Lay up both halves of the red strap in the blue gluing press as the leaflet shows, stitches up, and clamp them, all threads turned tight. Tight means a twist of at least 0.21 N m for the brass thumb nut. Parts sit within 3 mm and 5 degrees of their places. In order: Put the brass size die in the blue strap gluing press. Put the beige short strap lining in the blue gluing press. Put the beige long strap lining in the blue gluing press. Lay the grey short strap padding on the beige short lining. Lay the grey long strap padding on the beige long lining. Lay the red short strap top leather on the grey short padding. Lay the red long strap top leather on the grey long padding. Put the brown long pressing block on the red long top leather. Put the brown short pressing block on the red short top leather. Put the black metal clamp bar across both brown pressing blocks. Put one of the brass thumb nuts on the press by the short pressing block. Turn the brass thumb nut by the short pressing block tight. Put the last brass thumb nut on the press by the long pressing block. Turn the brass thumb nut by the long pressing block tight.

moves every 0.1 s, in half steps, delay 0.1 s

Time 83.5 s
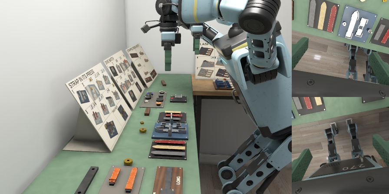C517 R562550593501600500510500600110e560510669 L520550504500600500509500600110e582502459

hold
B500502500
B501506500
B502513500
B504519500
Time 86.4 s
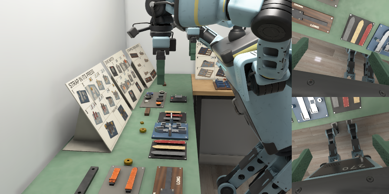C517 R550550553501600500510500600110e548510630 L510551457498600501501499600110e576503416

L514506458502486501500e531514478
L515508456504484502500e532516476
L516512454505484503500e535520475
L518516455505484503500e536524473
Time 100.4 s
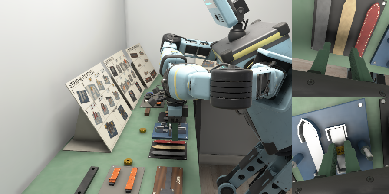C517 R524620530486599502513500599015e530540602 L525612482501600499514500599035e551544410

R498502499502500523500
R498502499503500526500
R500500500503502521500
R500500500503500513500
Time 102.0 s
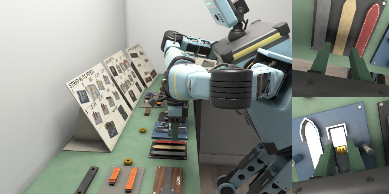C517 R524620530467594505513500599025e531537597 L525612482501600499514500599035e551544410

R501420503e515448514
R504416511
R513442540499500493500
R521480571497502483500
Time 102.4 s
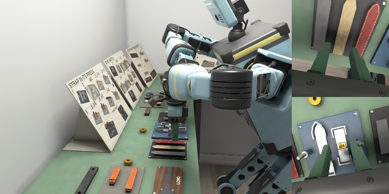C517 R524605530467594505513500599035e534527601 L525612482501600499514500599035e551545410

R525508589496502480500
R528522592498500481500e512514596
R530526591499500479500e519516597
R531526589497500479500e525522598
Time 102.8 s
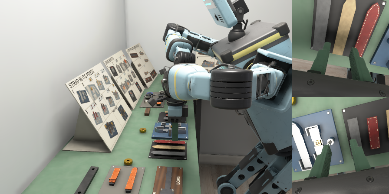C517 R529604548479598503514500599035e536528621 L525612482501600499514500599035e551545410

R529526590499500479500
R529524590499500479500
R526520578497500483500
R521516560498500486500
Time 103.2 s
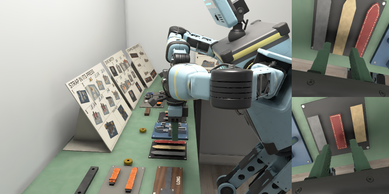C517 R536610567494600501514500599035e543534642 L525612482501600499514500599035e551545410

R511510532
R502504510
hold
hold
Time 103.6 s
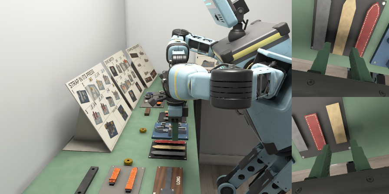C517 R539612576501600500513500599035e548537651 L525612482501600499514500599035e551545410

R480518504
R463540506
R466550505e488524492
R477544502
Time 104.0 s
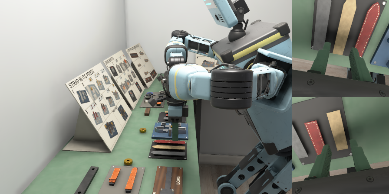C517 R535616576501600500514500599035e547540650 L525612482501600499514500599035e551545410

R490526502
hold
hold
hold
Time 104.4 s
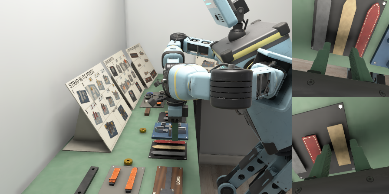C517 R532622577501600500514500599035e545543649 L525612482501600499514500599035e551544410

R498500499500500500486
hold
R500500500
hold
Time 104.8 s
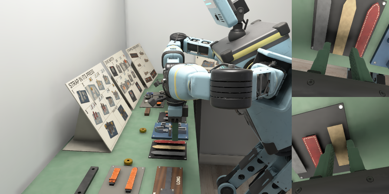C517 R532622577501600500514500599024e545543649 L525612482501600499514500599035e551544410

R501496498
R498472486
R496450469
R491446442
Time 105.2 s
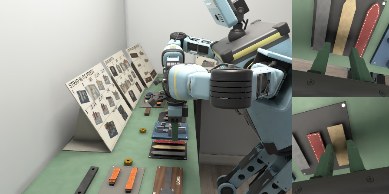C517 R531618575501600500514500599023e545542649 L525612482501600499514500599035e551544410

R488456416e463470421
R486462403
R485464401
R487462402
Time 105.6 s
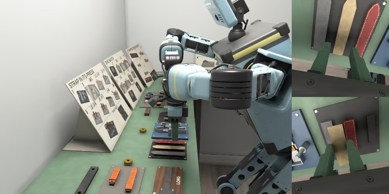C517 R529609557501600500514500599023e538535634 L525612482501600499514500599035e550545410

R486466403
R487478406e484488407
R488496413
R490526439
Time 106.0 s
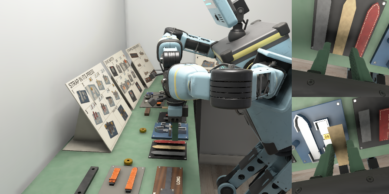C517 R526603536501600500514499599023e533533614 L525612482501600499514501599035e550544410

R496556469
R498566490
R498556499
R500534500
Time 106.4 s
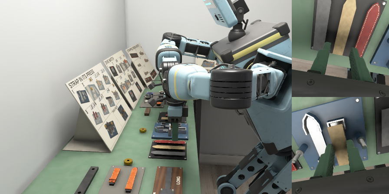C517 R525614529501600500514500599023e531539605 L525612482501600499514500599035e550544410

hold
hold
hold
R502504501 L483522503
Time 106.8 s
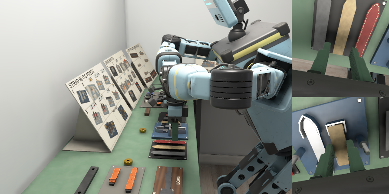C517 R525617529501600500514500599023e530541604 L525612482501600499514500599035e551544410

R503508499 L468542506
R502512501 L470550505
R500512500e500500496 L480546504
R500514500 L491528500
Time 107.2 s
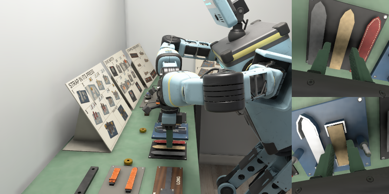C517 R525618529501600500514500599023e530542604 L520620483502600499514500599035e547547413

R500512500 L497508501
R500508500 L500500500
hold
hold
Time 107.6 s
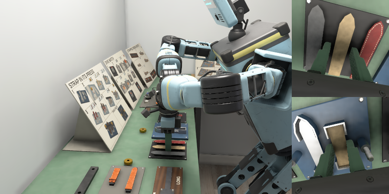C517 R525620529500600500513500599023e530543604 L519623483501600499514500599035e546548413

R500500500500500500512 L500500500502500501486
hold
L500500500500500500500
hold
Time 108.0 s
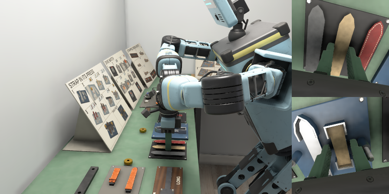C517 R525620529500600500513500599035e530543604 L519623483501600500514500599023e546549413

R500496500 L500496500
R500470500 L500472500
R502438501 L502444505
R504416506e502478505 L505428525e491462513
R506414514e514448521 L507426548e473458531
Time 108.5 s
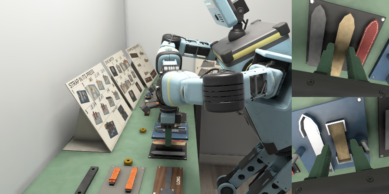C517 R525614529500600500514500599035e531539605 L519617483501600500514500599023e547546413

R517448547 L509444572e457460550
R531488576 L513464585e447466565
R538514590 L512474593e444470575
R535528587 L511480595e447476579
